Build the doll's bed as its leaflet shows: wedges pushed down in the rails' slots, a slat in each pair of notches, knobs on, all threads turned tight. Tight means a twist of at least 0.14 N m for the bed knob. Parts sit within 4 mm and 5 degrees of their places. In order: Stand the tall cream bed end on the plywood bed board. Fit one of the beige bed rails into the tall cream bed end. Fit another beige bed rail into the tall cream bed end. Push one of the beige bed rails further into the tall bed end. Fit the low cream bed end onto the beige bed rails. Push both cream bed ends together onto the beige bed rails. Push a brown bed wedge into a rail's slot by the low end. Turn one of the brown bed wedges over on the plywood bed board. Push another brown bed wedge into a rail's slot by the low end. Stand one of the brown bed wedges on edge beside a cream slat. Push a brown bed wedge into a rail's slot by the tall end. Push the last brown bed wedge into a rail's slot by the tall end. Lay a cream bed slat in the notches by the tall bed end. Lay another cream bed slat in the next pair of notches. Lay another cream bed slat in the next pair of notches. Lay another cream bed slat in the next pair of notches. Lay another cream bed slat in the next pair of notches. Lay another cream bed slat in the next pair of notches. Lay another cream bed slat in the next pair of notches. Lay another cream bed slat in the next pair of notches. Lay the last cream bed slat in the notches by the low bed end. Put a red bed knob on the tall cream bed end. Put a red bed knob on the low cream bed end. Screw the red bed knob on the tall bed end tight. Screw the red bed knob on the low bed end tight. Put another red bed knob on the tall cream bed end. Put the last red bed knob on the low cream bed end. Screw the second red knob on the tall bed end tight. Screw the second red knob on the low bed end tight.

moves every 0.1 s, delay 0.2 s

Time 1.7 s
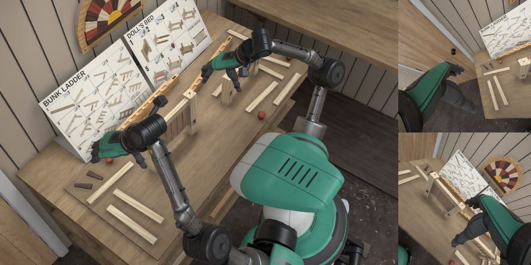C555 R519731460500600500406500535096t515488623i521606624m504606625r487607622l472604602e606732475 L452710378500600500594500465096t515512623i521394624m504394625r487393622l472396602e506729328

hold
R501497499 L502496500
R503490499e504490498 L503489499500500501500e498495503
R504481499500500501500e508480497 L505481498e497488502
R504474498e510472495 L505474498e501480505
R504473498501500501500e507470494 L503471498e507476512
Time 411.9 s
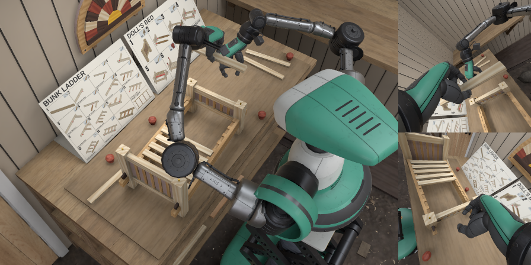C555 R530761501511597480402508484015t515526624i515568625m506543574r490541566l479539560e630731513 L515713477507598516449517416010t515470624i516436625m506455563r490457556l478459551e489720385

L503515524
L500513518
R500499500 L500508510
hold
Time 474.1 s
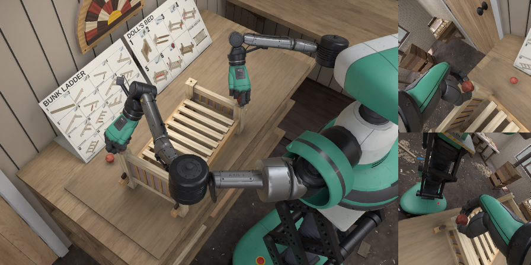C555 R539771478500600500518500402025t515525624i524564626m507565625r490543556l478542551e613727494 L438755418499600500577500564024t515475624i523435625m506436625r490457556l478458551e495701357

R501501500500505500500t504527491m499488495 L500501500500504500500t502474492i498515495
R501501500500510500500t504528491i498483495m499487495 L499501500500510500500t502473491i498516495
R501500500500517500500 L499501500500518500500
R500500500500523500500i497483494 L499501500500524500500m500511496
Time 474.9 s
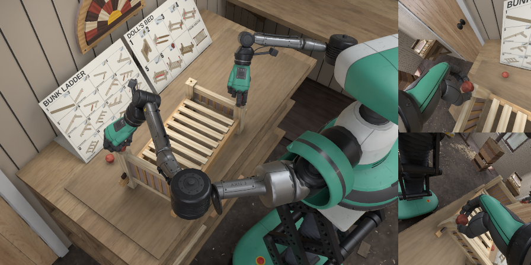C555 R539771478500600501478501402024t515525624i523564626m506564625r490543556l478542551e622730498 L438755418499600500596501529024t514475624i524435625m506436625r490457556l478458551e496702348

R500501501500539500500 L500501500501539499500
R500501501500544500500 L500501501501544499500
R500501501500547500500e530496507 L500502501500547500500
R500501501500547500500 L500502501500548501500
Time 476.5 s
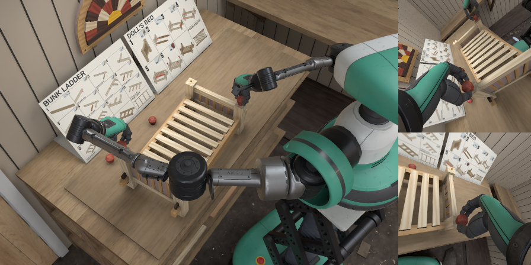C555 R539771479499600500460500592024t516524624i523564626m506564625r490543556l478542551e626738496 L438756418499600501440501420024t515475624i524435625m506436625r490457556l478458551e494705361

hold
Rt502527491i498485495m500489495 Lt504474492m500510496
R500500500499497500500t501514497i499493498m500495498 L500501500499498500500t502487497i499507498m500505498
R500500499500494500500t500499500i500501500m500500501 L500501500499494500500t501500500i500499500m500500501
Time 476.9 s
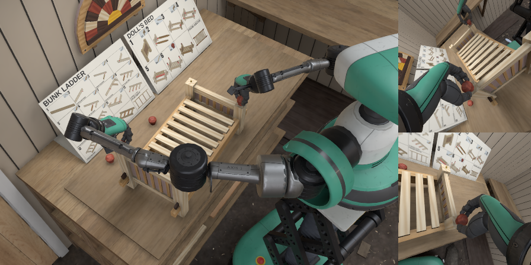C555 R539771479499600501465499594024t516524624i523564626m506564625r490543556l478542551e623738494 L438756418499600501435500424024t514475624i524435625m505436625r490457556l478458551e494706368

R500499499500483500500m500501500 L500500499499483500500t500501500m500499500
R499500499500468500500t500498500i500501500m500502500 L500500499500469500500t500501500i500498500m500498500
R500500499500457500500t500498500i500502500m500502499e534489517 L500500499500457500500t500502500i500498500m500498499
R501499498500452500500t500497500i500503500m500503500 L500499499501449500500t500503500i500497500m500497500
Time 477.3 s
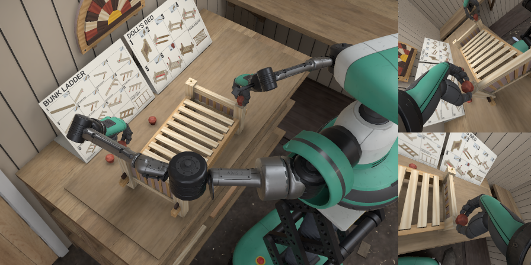C555 R539772479500600500449500586028t516522625i523565626m506566626r490543556l478542551e626738496 L438756418499600499450499413028t514477624i524433626m505435626r490457556l478458551e494706361

R501498499500452500500t499494500i500508500m500508500r500500503l500499501 L501498499501448500500t501505500i499493500m500492500r500502503l500500502
R500498500499454501500t499497500r500500504l501498505 L500497500501450500500t501503500r500502506l501502505
R500499501499456501500t499500500r500499504l500499504 L500499501501453500500t501501500i500496500m501495500r500502506l500501503
R500500501499458501500m500501500r500498506l500499503 L500500501501455500500i500499500r500500503l501502505
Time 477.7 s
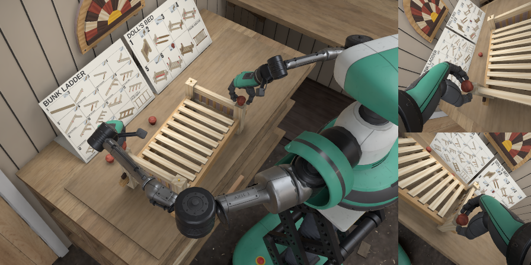C555 R539772478501600501406500534038t516518625i523571626m506571626r490543557l478541552e639734502 L438756418500600499520499402037t514480624i524428626m506429626r490459557l478458552e499706337

R500499500499459501500t500502500r500497504l501498503 L499499501501456500500r500500502l500501504e502497493
R500499500500457501500r500498503 L499500500500454500500r500500502
R500499500500455501500r500500502l501499503 L500499500500452500500r500500502
R500501500499453500500r500500502 L500501499499449500500r500500502l500500501
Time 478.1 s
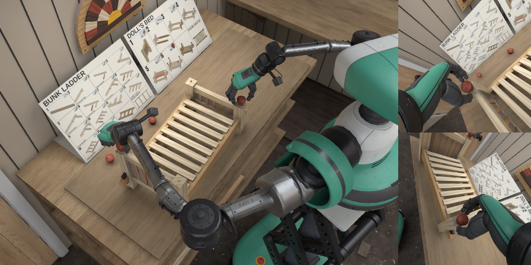C555 R539772478500600500404501472040t515519625i523574626m506574625r490540564l478539556e644731504 L438755418500600500576500435040t515480624i524426626m506426626r490460563l479461558e502706330

R500499500499450500500e483501496 L499500500499447500500r500500502e488491532
R500499500500448501500l500501501 L499500500499445500500r500500502
R500500500500448500500 L499498499499444500500
R500498500500448500500 L500499499499444500500
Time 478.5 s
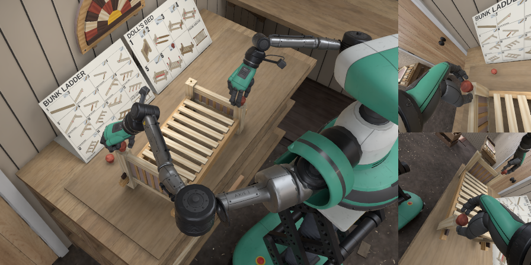C555 R539772478499600500445500416039t515519625i523574626m506574625r490540566l479538559e635730502 L438756418500600501600500505040t515480624i523426626m506426626r490460565l478461559e499703338

R501499500501448500500 L501500499499445499500e493495555
R501499499501457500500 L502500499499454499500
R500499500501473500500 L502500499499471499500
R501501500501487499500 L502501499499486499500
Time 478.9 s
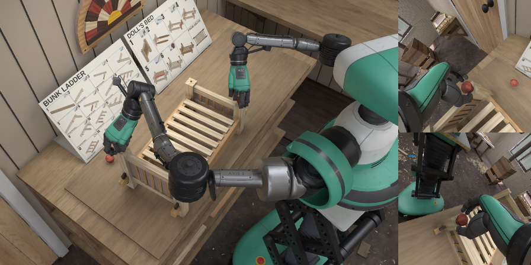C555 R539771478499600499517500402039t515519625i523574626m506574625r490540566l479539559e616727495 L438755418499600502566500575040t515480624i523426626m506426626r490460566l478461559e495701358

hold
R501500500500499500500 L501499500
hold
hold
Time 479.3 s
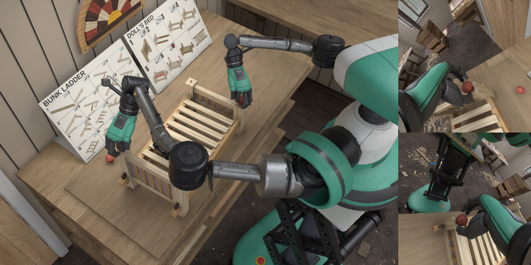C555 R539771478500600500535500406039t515519625i523574626m506574625r490540566l479539559e609725491 L438755418499600501551500586040t515480624i523426626m506426626r490460566l478461559e494701366

hold
R500499500t500506500i500493500m500495500e500496501 Lt500495500i500506500m500506500
Re500494502
R500499500501501500500i500493500m500495500 Li500506500
Rt500500499i500493500m500495500e501495502 L500499500500501500500t500501500i500506500m500506500
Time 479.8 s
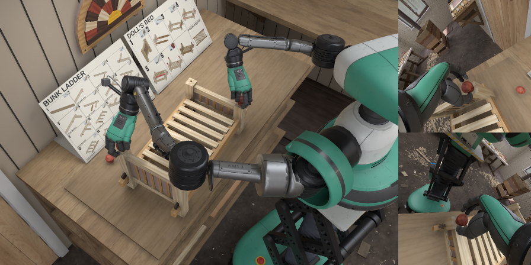C555 R539771478500600500535500406038t515520625i523573626m506573625r490540566l479539559e609724492 L438756418500600500551500586038t515480624i523427626m506427626r490460566l478461559e494701366

R500499500500501500500t500499500i500493500m500495500 Li500506500m500506500
Ri500498499m500495500 Li500506500m500506500
Rt500506499i499495498m500498499 L501500500t500495499i500503499m500502499
R500500501500501500500t501518496i499490497m500494497r500500498l500500498 L501500501500501500500t501483496i499507497m499506496r500500498l501500498
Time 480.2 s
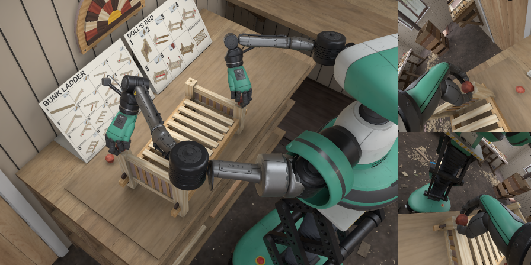C555 R539771478500600500534500406029t515522624i524565627m506567626r490540566l479539559e609722492 L438755418500600500552500586029t515478624i524434626m507434626r490460566l478461559e494701366

Rt503528492i498485496m500490495r500500497l501500497 Lt502472492i498512495m499510494r500500497
R500499500500502500500t502522494i498487496m500491496 L501499500500502500500t502472491i498514495m499512494l501499497
R500500500500507500500t502519495r500500497l501501497 L500499500500507500500i498515495m500513495r500500497
R500500500500514500500r500500497 L500500500500514500500r500500497l501500498
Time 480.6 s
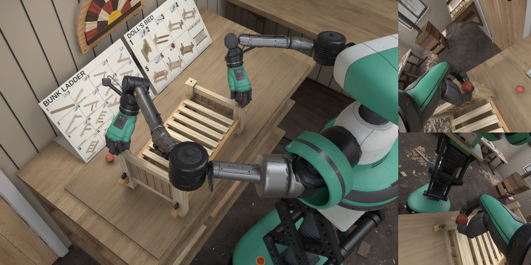C555 R539771479500600500533500406025t515525624i524564626m506566625r490540564l478539558e609722493 L438756418500600500552500585025t515476624i524435625m506436625r490460564l479461558e494701366

R500501500500527500500t503520494l501501498 L500501500500527500500l500500498
R500502500500539500500t503519494i498488496r500500497l500500498 L500501500500539500500r500500497l500500498
R500502500500546500500t503521494l500500498 L500502500500546500500
R500502500500550500500t503523493i498486496m499490496r500501497l500500498 L499503500500550500500r500499497l500499498
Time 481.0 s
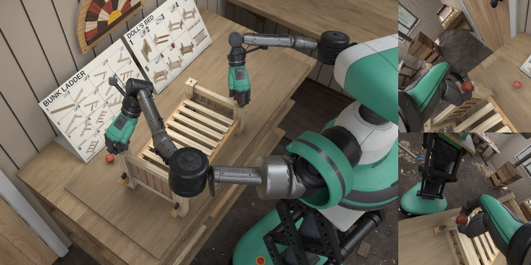C555 R539771478500600500511500401025t514525624i524564626m506565625r490540561l479540555e615724496 L438756418500600500570500571024t515475624i525436625m506436625r490460561l479460555e495701360

R499503501500552500500t504526492i497485495m499489496l500501498 L500503500500551500500
R499503501500552501500t504528491i497484495m499488495r500501498e525504507 L500503500500551500500e512503460
R499503501500550501500t504527491r500501498e534496508 L500503500501550500500r499499498l500499498
R499503501500548501500l500501499 L500503501501549499500
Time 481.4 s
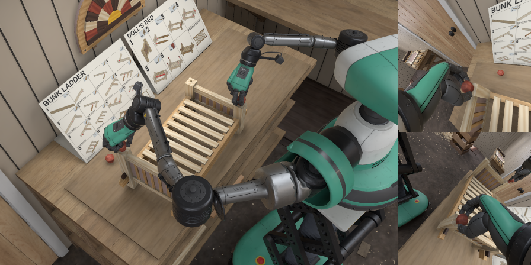C555 R539772478501600501443501418024t515525624i525564626m506565625r490541558l479540552e633728502 L438756418499600500600501508024t515475624i525436625m506436625r490459558l479459553e498704341

R500503501499546500500e517489506 L500503501500547500500
R499503501499545500500r500502499 L500503500500545500500r500498499
R499503501500545500500 L500503500501545500500
R500503501501545500500 L500503500501545499500
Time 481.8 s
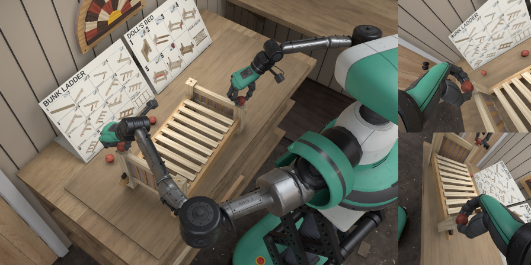C555 R539772478500600500403500475024t515525624i525563626m505565624r490542556l478542551e644725505 L438756418499600500580500441024t515475624i525436625m506436625r490458556l478458551e502705331

R499503501501546499500 L501503500500546499500
R499503501500548499500 L501503500500548500500e488497528
R500503501500551499500 L501503500500551500500
R500503501501552499500 L500503500500552500500
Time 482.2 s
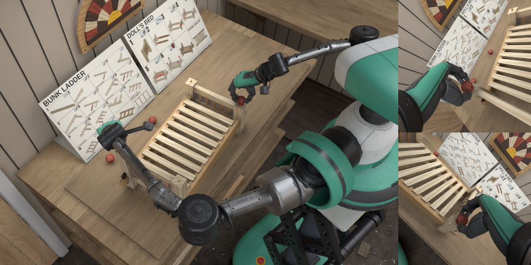C555 R539772479500600500409500541024t515525624i525563626m505565624r490543556l478542551e640727504 L438756418499600500527500404024t515474624i525436625m506436625r490457556l478458551e500706334

R500502501501546499500e461509484 L501503500500546499500
R500502501501527499500 L501503500500526499500
L501503500500509499500
hold
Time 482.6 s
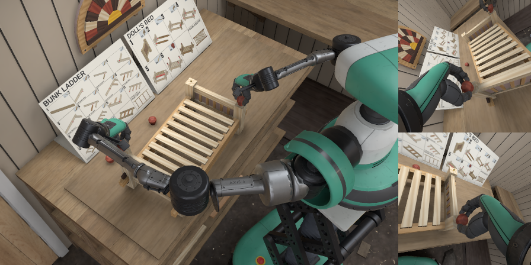C555 R539772479498600499458500591024t515525624i525563626m505565624r490543556l478542551e625731498 L438756418499600501456500410024t515475624i525436625m506436625r490457556l478458551e495706354

hold
R500501501500496499500t502519495i498490497m500493498 L500501500499496499500t502482496i498510497m500508497
R500500501500490499500t501504499i499498499m500498499 L499499500499490499500t501496499i499502499m500502499
R500500500500477499500t500499500i500501500m500501500 L499499500499477500500t500501500i500499500m500499500e504494468
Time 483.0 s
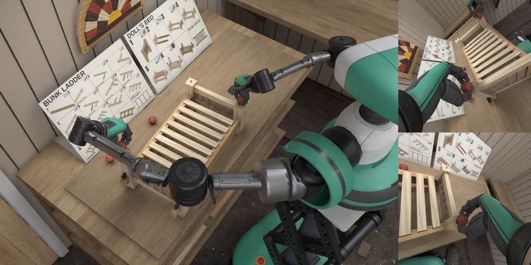C555 R539772479499600500465500594024t515525624i525563626m505564624r490543556l478542551e623732497 L438756418499600501449501414024t514475624i525436625m506436625r490457556l478458551e494706358

R500500500501464500500t499499500i500501500m500502500 L499500499499463500500t500501500i500499500m500499500
R500500499501454500500t499499500i500502500m500502500e537490514 L500500499500454500500t499502500i500499500m500498500
R501499499500448500500t499499500i500503500m500503500 L500499499501450500500t500502500i500498500m500498500
R501499500500448500500t499495499i500509499m500507500r500499502l500499501 L500499500501451500500t501506500i499493500m500493500r500501502l500501501
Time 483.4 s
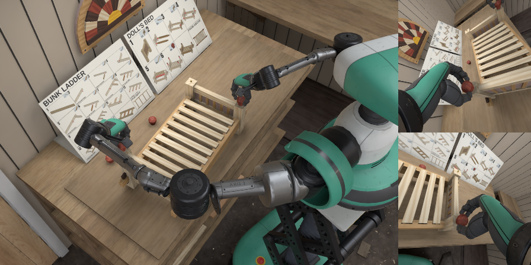C555 R538772479500600500437500578028t515522624i525564626m505566625r490543556l478542551e630730501 L438756418499600499479499402028t514477624i525434625m507434625r490457556l478458551e496705346

R501500500500450501500t500495500i500509500r500496503l501498505 L500500500501454500500t501504501i499492500m500492500r500504504l500500503
R500500500499453501500t500498500m501504500r500499505l500499504e514481507 L499499501501456500500t501501501m500495500r500501505l500501504
R500500500499455501500t501501501i499502500m501502501r500499504l501498504e504471507 L499499501501457500500t500499500i499498500r500501503l501503504
R500499501500456501500r500500507l500499504 L499500500500458500500i500501500r500499505l501502505
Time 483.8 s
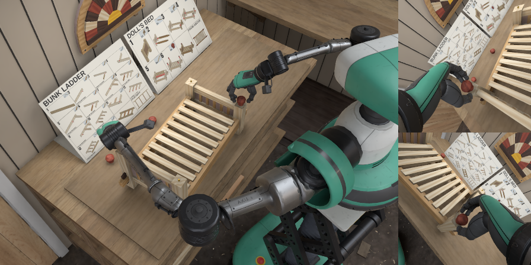C555 R539772478501600501401501515039t514518624i525572625m505572625r490542557l478541552e643726505 L438756418500600500547500412039t515481624i524428625m507427625r490458558l478459552e501705332

R500499501500455501500l501499504 L499499499500458500500i500501500
R500500500499454500500t500501500 L500500499499457500500
R500500500500451500500 L500500500499454500500r500500502l500500502
R500499500500447501500l500500501e461505489 L499500500499450500500e488489536
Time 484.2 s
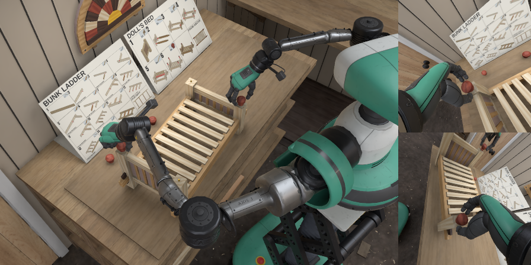C555 R539772478500600501413500451040t515519625i524574625m506574626r490540564l478539558e642720506 L438756418500600501590501456039t515480624i524426625m507426625r490459563l479461558e501705332

R501500500500445500500 L499500500499448500500r500501501
R500499500500445500500 L500499500499448500500r500501501
R501500500500445500500e449492477 L501500499499448499500
R501499500501446500500 L501500499499449499500e496495551
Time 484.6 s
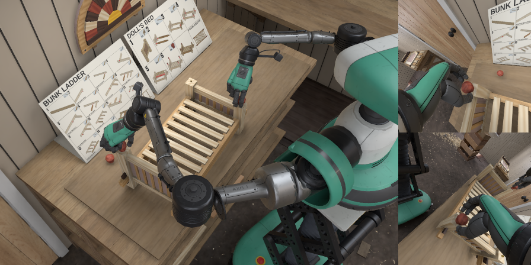C555 R539772479499600500471500404039t515520625i524574625m506574626r490540566l479539559e626722502 L437755418499600501597501526039t515480624i524426625m507426625r490459565l478461560e497701345

R501499500501459500500 L502500500499461499500
R500499500501476500500 L502498501500477500500
R501500501502490499500 L502500500500490499500
R501499500
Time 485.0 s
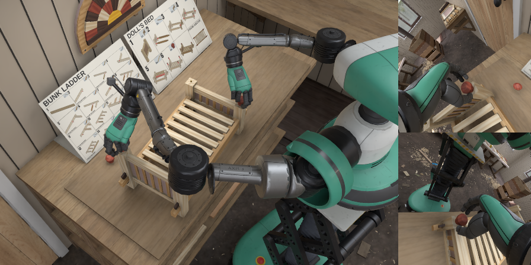C555 R539771478499600499542499409039t515520625i524574625m506574626r490540566l479539559e608719492 L437755418499600501558500581039t515480624i524426625m507426625r490460566l478461560e495699364

hold
R500500500500500500500
hold
hold
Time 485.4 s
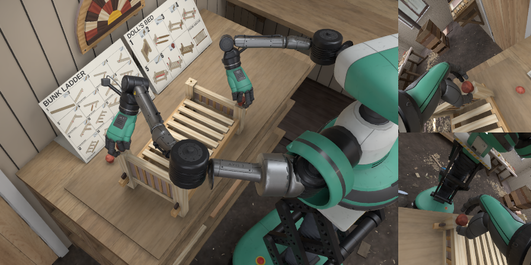C555 R540771479500600500550500414039t515520625i524574625m506574626r490540566l479539559e605719490 L438755418500600501550500586039t515480624i524426625m507426625r490460566l478461560e495700367

R500500500t500502500i500498500m500498500 Lt500499500i500502500m500502500
Rt500505500i500495500m500494500 L500499499t500496500i500505500m500505500
R500500500500501500500t500505500i500495500 L500499499500501500500i500505500m500505500
Rt500505500i500495500m500494500 Lt500496500i500505500m500505500
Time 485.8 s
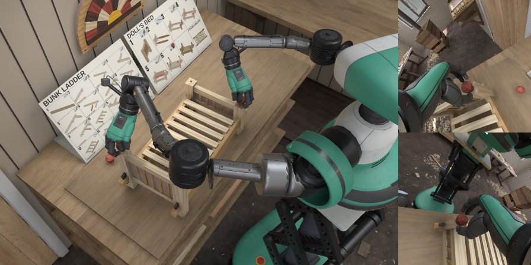C555 R539771479500600500550500414038t515520625i524573625m506573626r490540566l479539559e605719490 L438756418500600500551500586038t515480624i524427625m507427625r490460566l478461560e495700367

Rt499500500i500495500m500494500 Lt500501500i500505500m500505500
R500500499500501500500i500495500m500494500 Lt500502500i500505500m500505500
Rt500499500i500494500m500500499 L500500500500501500500i500505500m500505500
Rt501509498i500498499m500497498 Li500506500m500500499
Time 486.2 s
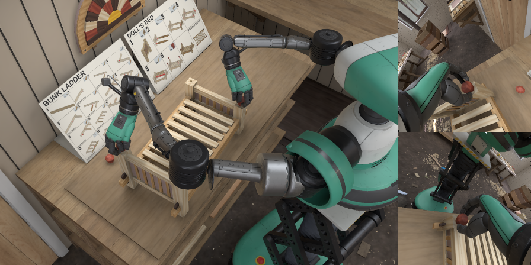C555 R539772479500600500550500413029t515523625i524567626m506567626r490540566l479539559e605719490 L438755418500600500551500586030t515478624i524433625m507433625r490460566l478461560e495700366

Rt502520495i499494498m500493497r500500498l500501498 Lt500495499i499503499m500503499
R500500501500502500500t502524493i498492497m500490496r500500497l501500497 L501500501500502500500t501483497i498507498m499507497r500500498l501500498
R500500500500507500500t502522494l501501497 L501500501500507500500t502478495i498509496m499510496r500500497
R501500500500514500500i498490497m499490496r500500497l501501497 L501500500500514500500t501481495i499510496l501500497
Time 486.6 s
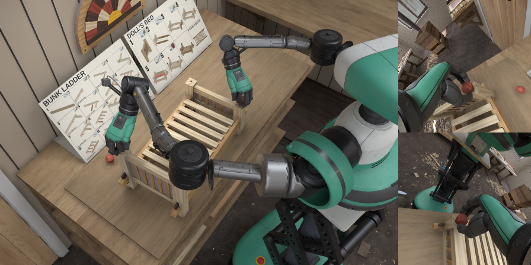C555 R539772479500600500549500413026t515525624i524566625m506566625r490540565l478539558e605719490 L438756418500600500552500585028t515478624i524436626m507435625r490460566l478461560e495700366

R501500500500527500500r500500497 L500501500500527500500t501481495i499512496m500511496r500500497l501500497
R500501500500539500500l500500498e535508521 L500501500500539500500r500500497
R500502500500548500500t502523493i499489497m500489496r500500497l500500498 L500502500500548500500t501480495m500511496l500500498
R500502500500553500500t503526491i498488496m500487495l500500498e550505523 L500502500500553500500t501477493i498513496m499512495r500500497l500500498
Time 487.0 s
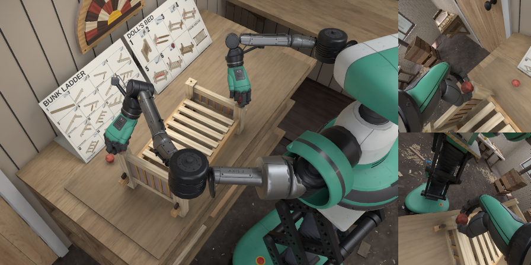C555 R539772479500600500521500402025t515526624i524565625m506565625r491541561l479540555e610721494 L438756418500600500575500566025t515476624i524437625m506436625r490460562l479461556e495700360

R499502500500555500500t503529490i498487496m500486495r499501497l500501498 L500503500501555500500t502474492i497514495m499514494l500500498
R499502500500554500500l500501498 L500503500501554500500t502473491i497515495r500499497l500499498
R499502500500551501500e538492511 L500502500501551500500l500499498
R499502500500548501500r500501498l500501499 L500502500500548500500t502474492r500499498
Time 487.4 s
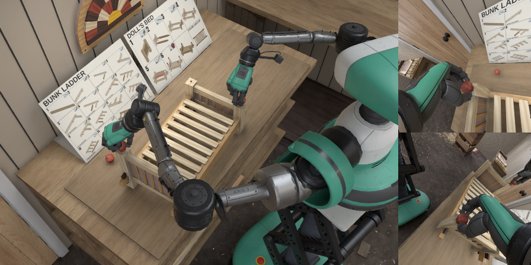C555 R539772478501600501446501416024t515526624i524565625m506565625r490541558l479541553e630722503 L438756418500600500600500494024t515476624i524436625m505436625r490460559l479461554e498703341

R499502500499545500500 L500502500501546500500
R499503500499544500500 L500503499501544500500r499499499l500499499
R499503500500544500500e503501500 L500503499501544500500e499498502
R499503500501544500500 L500503499500544500500
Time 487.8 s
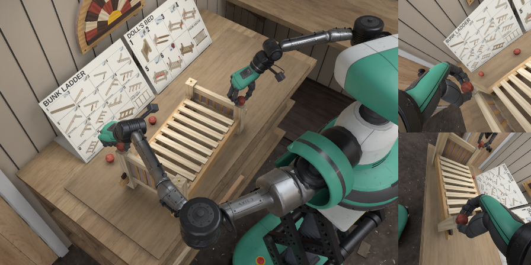C555 R539772478500600500405500470024t515526624i524565625m506565625r490542556l478542551e643718507 L438756418500600500572500431024t515475624i524436625m505436625r490459557l479460552e502705331

R499502501500544499500 L500503499500544500500r500499499l500499499
R499502501500547499500 L500503499500547499500
R498503501501551499500e466508492 L499503499500551499500
R498502501501550499500 L500503499500549500500
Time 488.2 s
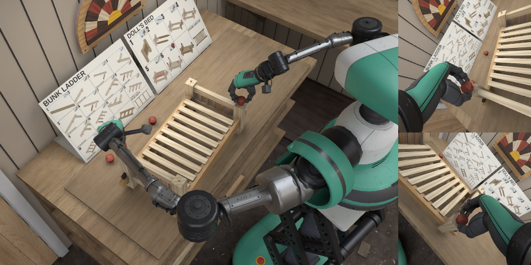C555 R539772479500600499406500534024t515526624i524565625m506565625r490542556l478542551e642719506 L438756418499600500516500401024t515475624i524436625m505436625r490458556l478458551e500705335

R499502501501544499500 L499503499500543500500
R499502501501538499500 L499503499500539499500
R499502501501527499500e475504489 L500503500500528499500
R499502501501513499500 L500503500
